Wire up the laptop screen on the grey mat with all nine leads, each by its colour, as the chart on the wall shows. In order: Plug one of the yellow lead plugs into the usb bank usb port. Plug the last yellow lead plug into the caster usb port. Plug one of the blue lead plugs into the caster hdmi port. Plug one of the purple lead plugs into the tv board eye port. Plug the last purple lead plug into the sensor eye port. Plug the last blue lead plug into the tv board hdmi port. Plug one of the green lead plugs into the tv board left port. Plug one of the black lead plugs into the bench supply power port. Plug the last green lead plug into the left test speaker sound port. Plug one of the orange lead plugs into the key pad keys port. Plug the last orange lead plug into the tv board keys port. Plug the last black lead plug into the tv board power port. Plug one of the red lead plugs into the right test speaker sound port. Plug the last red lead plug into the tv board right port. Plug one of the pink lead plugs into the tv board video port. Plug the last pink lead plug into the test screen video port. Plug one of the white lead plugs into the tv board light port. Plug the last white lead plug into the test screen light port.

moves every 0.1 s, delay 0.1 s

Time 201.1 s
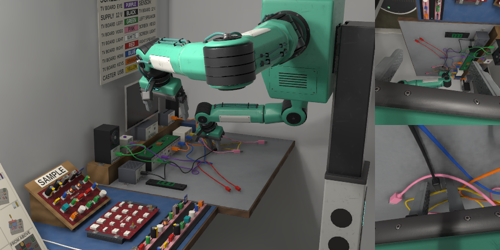C516 R534698820526587543415500553027e610641772 L488606632516586548412490546110e524549524

hold
hold
R501499500500500500473
hold
hold
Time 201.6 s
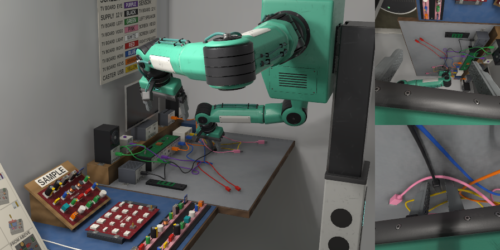C516 R534698820526587543415500552016e610641772 L488606632516586548412490546110e524549524

hold
R501497500
R500488500500499501500
R499477499500497500500e505496508
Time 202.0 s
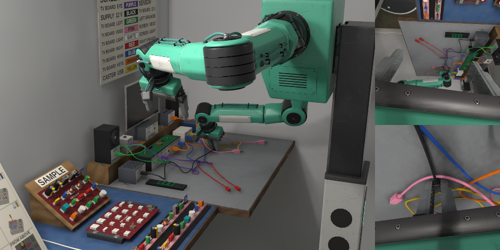C516 R534697819526587543415500552012e610641772 L488606632516586548412490546110e524549524

R496464495500488500500
R492455491500479500500
R489451485501474499500
R485454479501472499500e509489520
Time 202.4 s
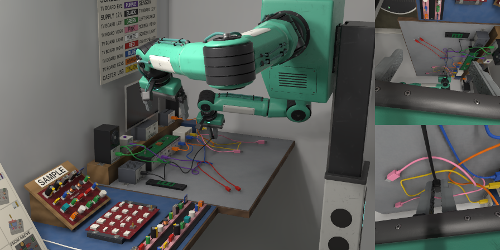C516 R531681817515586548405499532012e614638777 L488606632516586548412490546110e524549524

R479468469500472500500e502492514
R473484460500473500500e495497506
R470493454501473500500e489501500
R470497453501474500500e487502498
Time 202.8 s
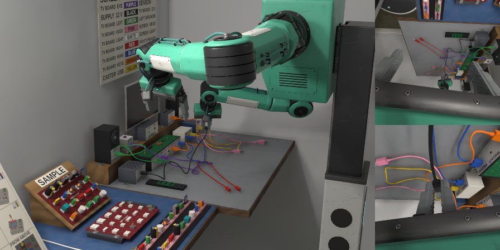C516 R521669802495586551401500490012e616635783 L488606632516586548412490546110e524549524

R470498452500475501500e485502497
R470498451500475501500e483502496
R471499452500475501500e481502496
R470499451500475501500e480502496
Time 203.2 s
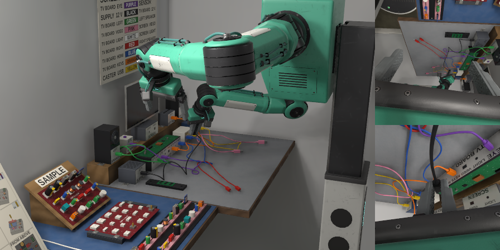C516 R507668781475585547412500453012e610636781 L488606632516586548412490546110e524549524

R471498451499475501500e478502495
R471498452499475501500e477501495
R471498451500475501500e475500494
R472500452500475501500
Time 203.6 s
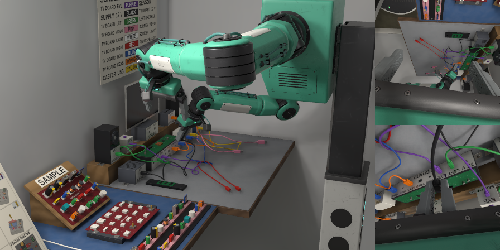C516 R493668759459584534435500424012e600637779 L488606632516586548412490546110e524549524

R471509458500477500500
R471521469500482500500
R475535486499490501500
R481543504499496501500
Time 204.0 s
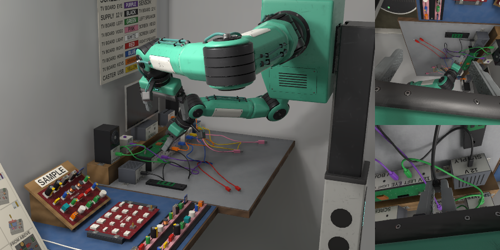C516 R479674743450584521461500408012e590637776 L487606632516586548412490546110e524549524

R494535523e502497507
R506523536e511494518
R512519530e513496514
R511517515
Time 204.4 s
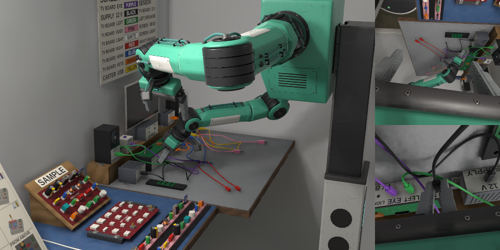C516 R477688753450584520463500407012e590636778 L487606632516586548412490546110e524549524

R506510505
hold
hold
hold
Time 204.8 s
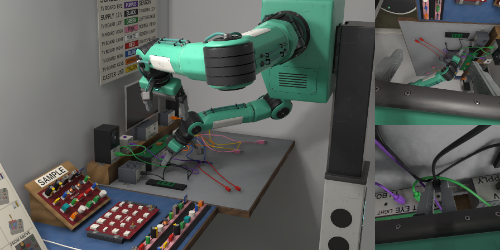C516 R479692754449584520463500407012e593636779 L487606632516586549412490546110e524549524

hold
R500499502
R498500503
R496500504
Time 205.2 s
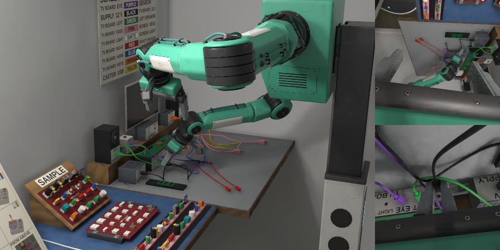C516 R479692755450584520463500407012e593636779 L488606632516586548412490546110e524549524

R496499505
R497499505
R497499504
R496499503
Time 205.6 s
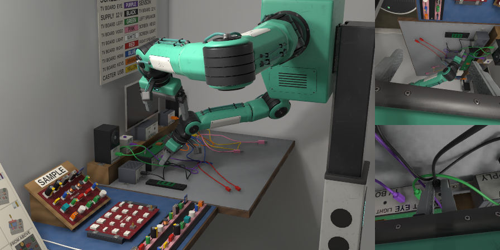C516 R477692757450584520463500407012e592636779 L487606632516586549412490546110e524549524

R496499503
R496499503
R495499502
R495499502
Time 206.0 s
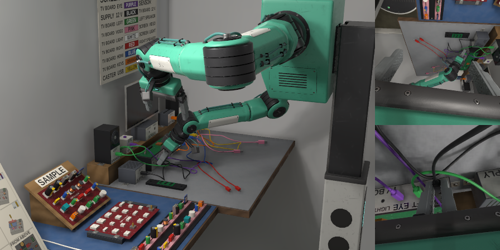C516 R475692758450584520463500407012e590635779 L488606632516586549412490546110e524549524

R496500504
R494500504500501501500
R493500505
R491500505501500502500
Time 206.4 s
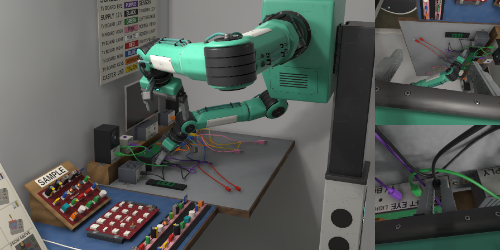C516 R473692758450584520463499407012e588635779 L488606632516586549412490546110e524549524

R490500506
R488500507501500503500
R489500507
hold
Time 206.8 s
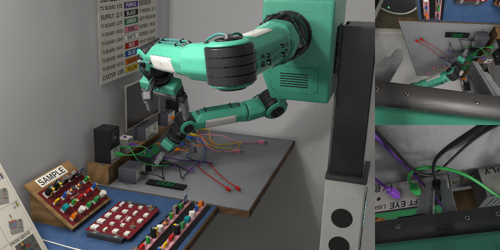C516 R472692758449584520463500407012e587635778 L488606632516586549412490546110e524549524

hold
hold
R496500503500501501500
R501499502500501500510
R502499501500500500507
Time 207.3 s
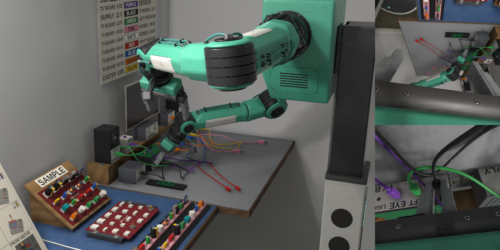C516 R472692758449584520463499407012e587635778 L488606632516586549412490546110e524549524

hold
hold
R503497500
R506488499
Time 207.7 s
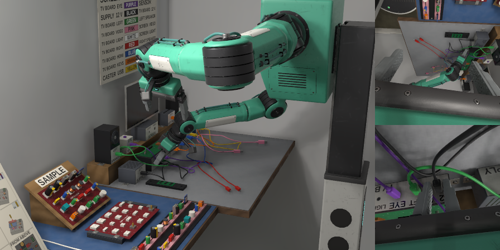C516 R472692758449584520463500407019e588635778 L487606632516586549412490546110e524549524

R510477497
R516463494e508495512
R522454492500499500500e510493516
R529458487500490500500
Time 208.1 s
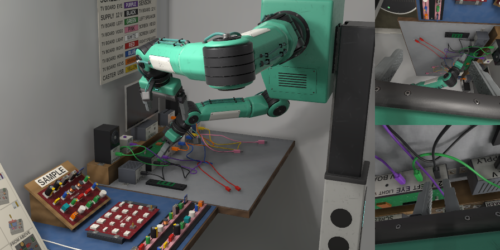C516 R478679756449584520463500407019e591634781 L487606632516586549412490546110e524549524

R534469483500480499503
R535485481500472499500
R535499480499468499500
R535506480499466499500
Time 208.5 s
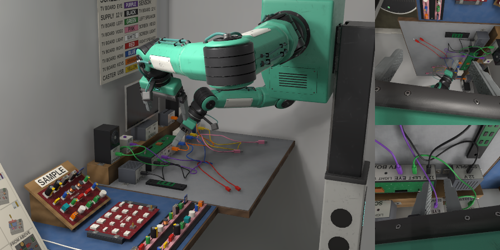C516 R491669748446584503495500400022e600628792 L488606632516586549412490546110e524549524

R534507480500465499500
R535507480500465499500
R535507480499466499500
R535507481499466499500
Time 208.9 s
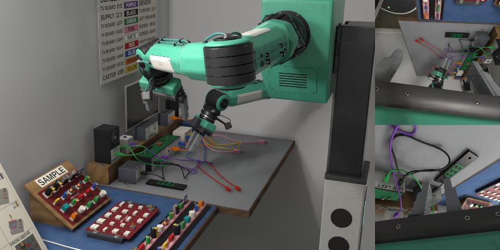C516 R506672739453585477545500411022e607618804 L488606632516586549412490546110e524549524

R536507482500465500503
R537507482500466500500
R537507482500466499500
R537506482500466499500
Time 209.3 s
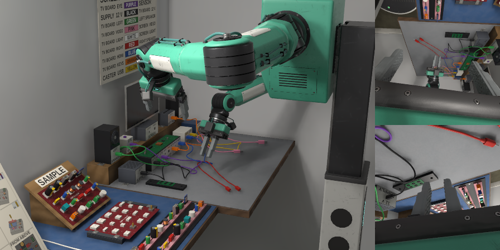C516 R521675731471586457583500444022e608609812 L488606632516586548412490546110e524549524

R537506483500465500504
R537507484500465500500
R537507484501466500500
R536508484501467500500
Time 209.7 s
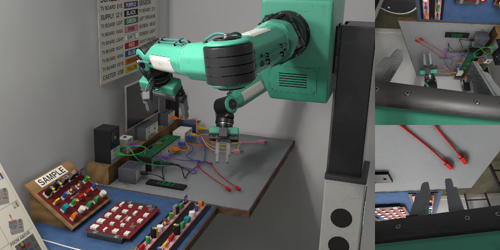C516 R537678723496586449600500493026e603606814 L488606632516586548412490546110e524549524

R534510485500469500500e482504495
R523516489500480500500
R512520492501491500500
R505513496
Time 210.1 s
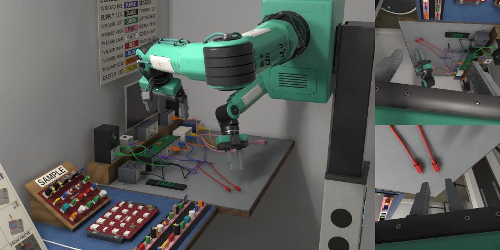C516 R548684717515587452595500530026e597608812 L488606632516586548412490546110e524549524

R502504499500500500500
hold
hold
R501506496500498500500
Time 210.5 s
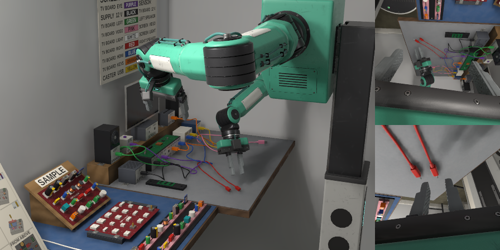C516 R549687716515587453595500531026e597610811 L488606632516586548412490546110e524549524

R501514492500495500500
R501519491500494500500
R501520492500495500500
R502518495
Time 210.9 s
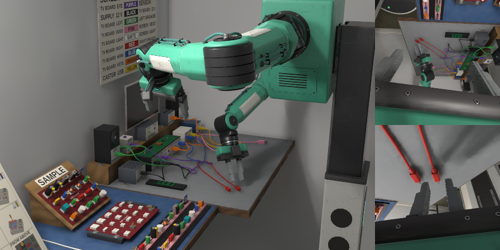C516 R549693713519587454593500538026e594613808 L487606632516586548412490546110e524549524

R502514498
hold
R501501500
hold
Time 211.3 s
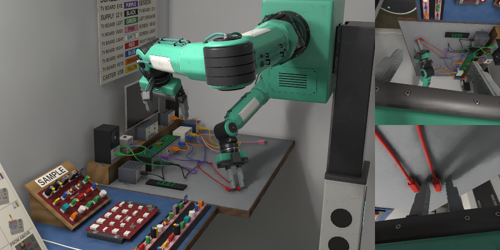C516 R549698712519587454592500539026e593616805 L488606632516586548412490546110e524549524

hold
R501500500500500500474
hold
R501499501
hold
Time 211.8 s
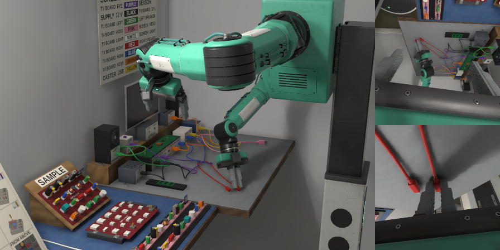C516 R549698712520587454592500539011e593616805 L488606632516586548412490546110e524549524

R500493501
R500483502500502500500
R498471509500508500500
R495462520500517500500
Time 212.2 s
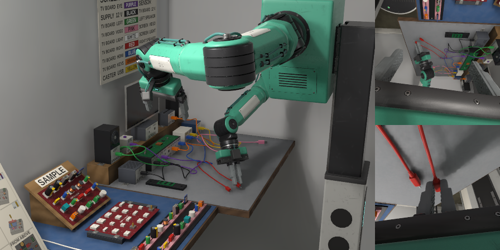C516 R549693713518587454593500536011e593615806 L487606632516586549412490546110e524549524

R493462532500523500500
R492468542499526500500
R492477549499526500500
R491486554500525500500
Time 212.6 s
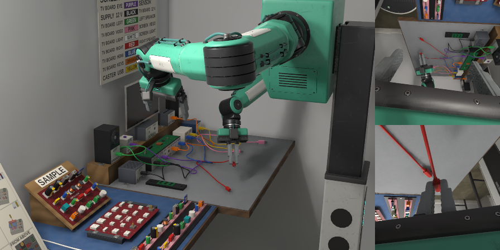C516 R545678728501587450600500502011e605603816 L488606632516586549412490546110e524549524

R491491555500525500500
R491492556500524500500
R492492556501524500500
R491492557501524500500
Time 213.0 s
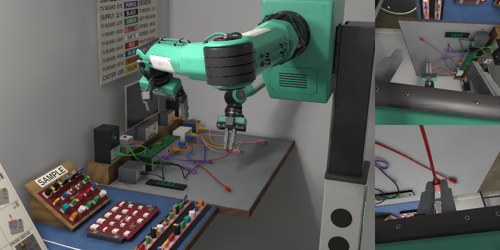C516 R541674752483587453594499465011e620588824 L488606632516586548412490546110e524549524

R491492556500524501500
R492492556500524501500
R492492556501524500500
R491493554501523500500
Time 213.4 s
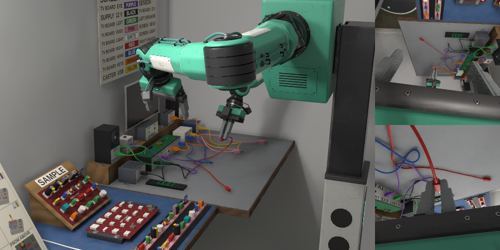C516 R538671777467587462575500434011e629576827 L488606632516586548412490546110e524549524

R490494553500522500500
R490495551500522500500
R490496551501522500500
R489496549501521500500
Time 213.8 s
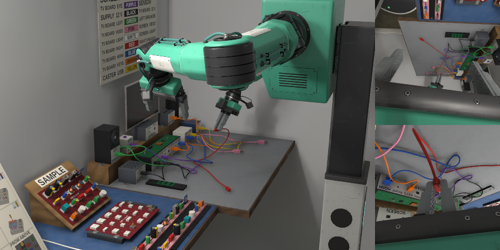C516 R534669800457587475549499413011e633569827 L488606632516586548412490546110e524549524

R488496549500520500500
R489497548500520500500
R489497548501520500500e494501501
R489497548501520500500e492503501
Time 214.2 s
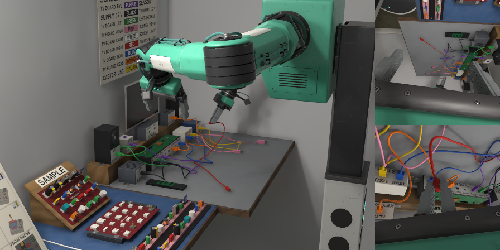C516 R529668822452587489520499402011e633568828 L488606633516586548412490546110e524549524

R488497548501521501500e491505501
R489498547501521500500e491508500
R490497547501520500500
R491498547500520500500
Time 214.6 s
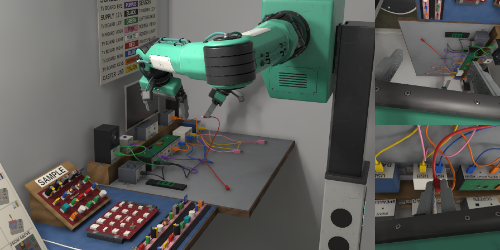C516 R523667843451587506488500401011e630570828 L488606633516586548412490546110e524549524

R491498541500518500500
R493497533501514500500
R496497521501509500500
R499498508
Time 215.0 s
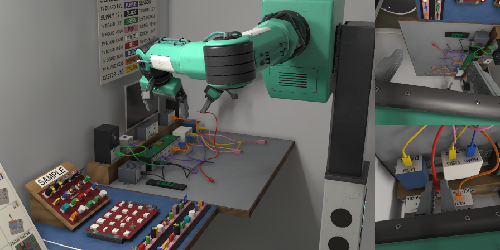C516 R520666860454587517465500406011e625574828 L488606633516586548412490546110e524549524

hold
hold
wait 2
R500499498
hold
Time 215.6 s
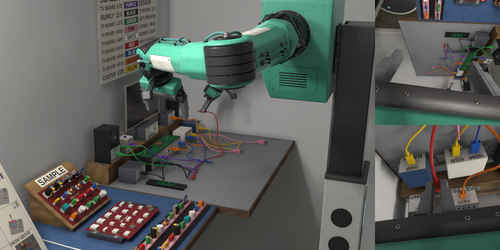C516 R520666861454587518463500407011e624575828 L488606633516586548412490546110e524549524

hold
hold
R501497512
R499496526
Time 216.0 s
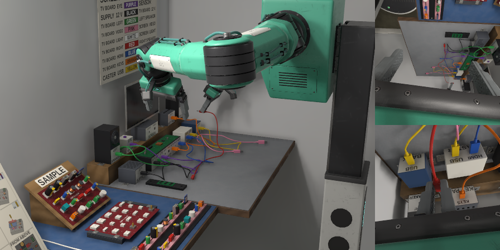C516 R520666861454587518463500407011e624575828 L488606633516586548412490546110e524549524

R496497538
R491501545
R482509538
R475516525501501500500
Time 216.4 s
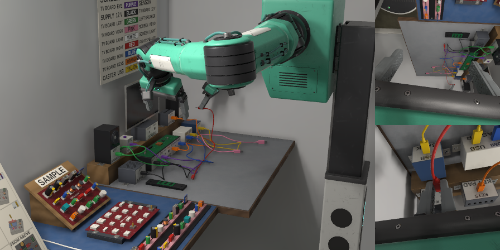C516 R518666876454587517464499407011e618579827 L488606633516586548412490546110e524549524

R475518514
R480514508
R490507503
R498501500
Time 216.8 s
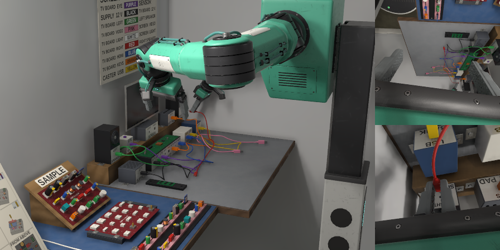C516 R507673885454587518463499407011e602589824 L487606633516586548412490546110e524549524

hold
R501499499
hold
R498499500
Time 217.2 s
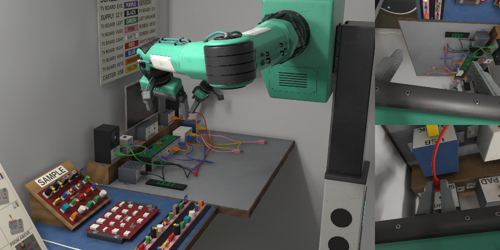C516 R507674885454587518463500407011e601590823 L488606633516586548412490546110e524549524

R496499501
R496499501500500499500
R496498502
R495498502
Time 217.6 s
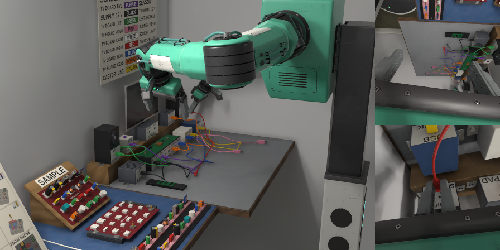C516 R505674886455587518463500407011e599590823 L488606633516586548412490546110e524549524

R496499502
R496499502
R496498502
R495498501
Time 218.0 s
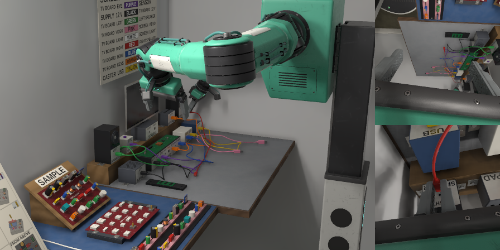C516 R503674887455587518463500407011e595591822 L488606633516586548412490546110e524549524

R496499501
R496499501
R495498501
R494499501
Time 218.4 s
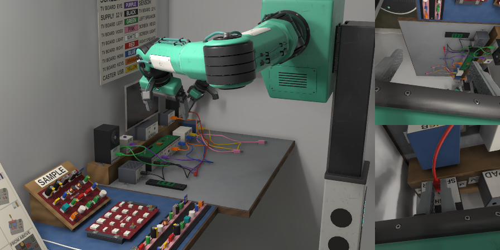C516 R501674888455587518463500407011e592592821 L488606633516586548412490546110e524549524

R493499502
R493499502
R493499502501500502500
R491499503
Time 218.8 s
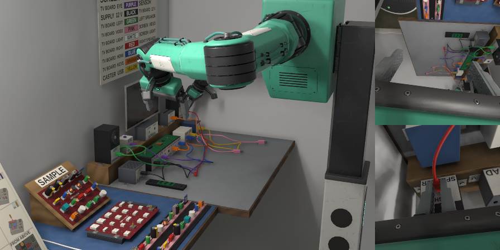C516 R500674888456588518463500407011e588592820 L488606632516586548412490546110e524549524

R489499504501500503500
R488499504
R489499503
hold
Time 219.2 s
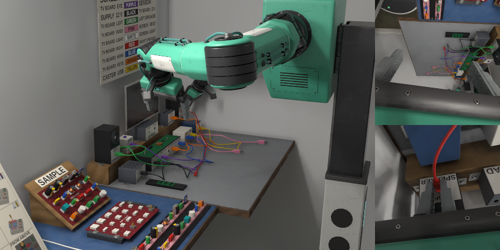C516 R498674889455588517464499407011e585593819 L488606632516586548412490546110e524549524

hold
R496499501501500501500
R500499499500500500510
R501499499500500500507
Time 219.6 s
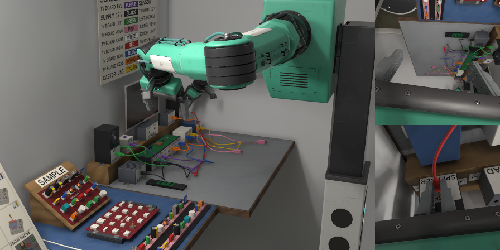C516 R498674889455588517464500407011e585592819 L488606632516586548412490546110e524549524

hold
hold
R504496498
R508489497e514492507
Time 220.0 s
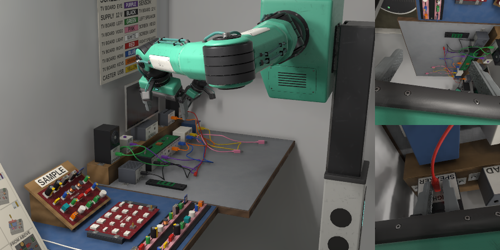C516 R498674889455588517464500407018e586592820 L487606632516586548412490546110e524549524

R513481493500499500500e527486513
R517477481500495500500
R518478466499490500500
R513486452499484501500
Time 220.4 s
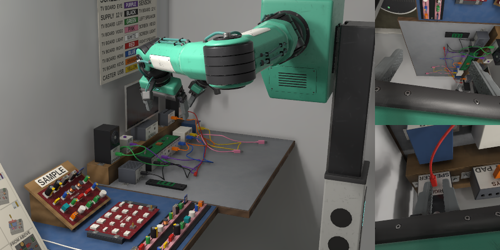C516 R504667883455588515468500405018e599587824 L488606633516586548412490546110e524549524

R505496444500480501503
R502502440500479500500
R502503440499478500500
R502503440499478500500e509496501
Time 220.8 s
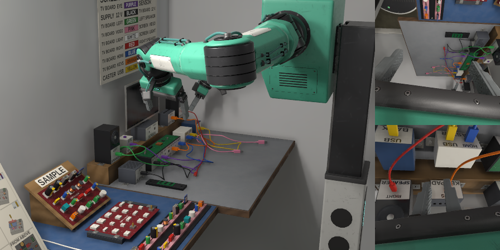C516 R506665859452588502497500400021e613583827 L488606632516586548412490546110e524549524

R503502441499478500500
R503502441500478501500
R504503441500479501500
R504502441499479500503
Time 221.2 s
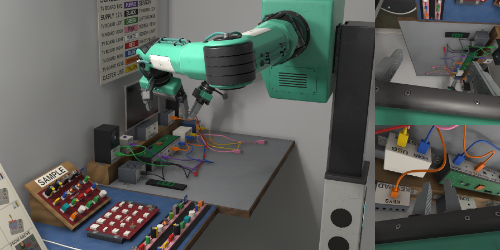C516 R507666833453587486529501404021e617581827 L488606633516586548412490546110e524549524

R504502441499478500500
R503502442499478500500
R504503442500479500500e491507498
R505502442500479500500
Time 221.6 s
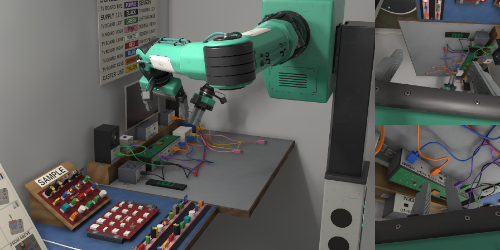C516 R507668808460587471558500419024e616584826 L488606632516586548412490546110e524549524

R505502442499479500500
R505502443499479500500
R505502442499479500503
R505502443499479500500
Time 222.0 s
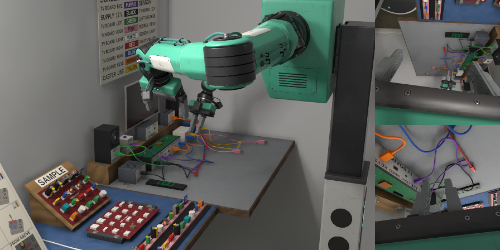C516 R509669783471587460581500441024e611588824 L488606632516586548412490546110e524549524

R506503442500479500500
R506504444500479500500e474516490
R505509447499481500500e473517488
R503522458499486500500
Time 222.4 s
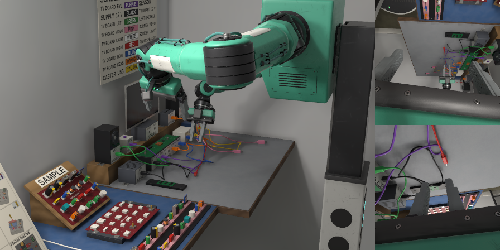C516 R511671758485587453595500470027e602595821 L488606632516586548412490546110e524549524

R501535471500492500500
R500534482
R500525490
R501513497
